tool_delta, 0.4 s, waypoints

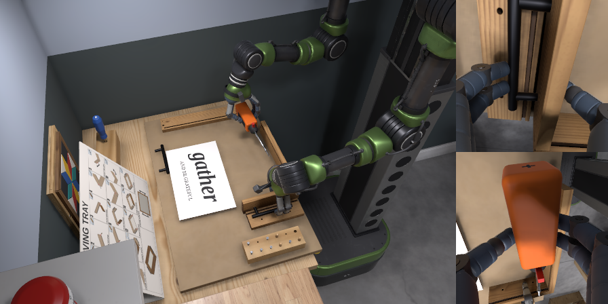R 40 957 956, 26 96 -5, 90 -22 37, 35, tips 0 -23 143, 12 28 147, -12 29 147. L 130 1050 662, 0 100 -1, -30 1 95, 45, tips 0 31 145, 12 -31 146, -12 -31 146. Base. Camera 1951, -2 77 64, 100 3 0

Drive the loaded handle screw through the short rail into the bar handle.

R449520528497498504485t500533484i500467487m500468488 L500500505499500500485t500471489i500525492m500524493 B500500500
